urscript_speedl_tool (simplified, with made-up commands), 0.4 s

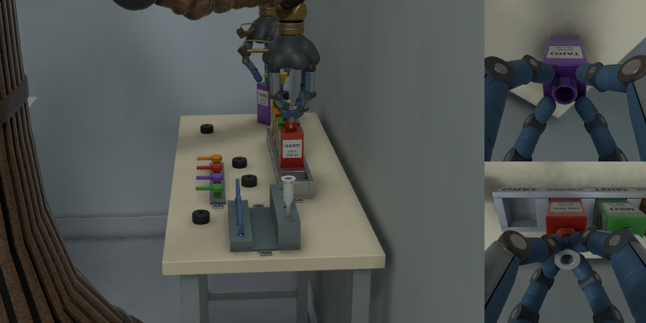R 108 481 1698, 0 100 1, 67 -1 74, 13, tips 0 -14 179, 17 0 178, 0 19 178, -16 0 179. L 73 513 2179, 0 100 0, -100 0 7, 40, tips 0 30 179, 30 0 179, 0 -30 179, -30 0 179. Base. Camera 656, 0 34 94, 100 1 0

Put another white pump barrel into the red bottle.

right: speedl(in_tool([-0.001, 0.000, 0.020, 0.00, 0.00, 0.00]), a=5)
right: rq_move(255)
right: set_thumb([0.000, 0.000, 0.000])
right: set_index([0.000, 0.000, 0.000])
right: set_middle([0.000, 0.000, 0.000])
right: set_ring([0.000, 0.000, 0.000])
left: speedl(in_tool([0.000, 0.000, 0.000, 0.00, 0.00, 0.00]), a=5)
left: rq_move(202)
left: set_thumb([0.000, 0.000, 0.000])
left: set_index([0.000, 0.000, 0.000])
left: set_middle([0.000, 0.000, 0.000])
left: set_ring([0.000, 0.000, 0.000])
set_base([0.000, 0.000, 0.000])
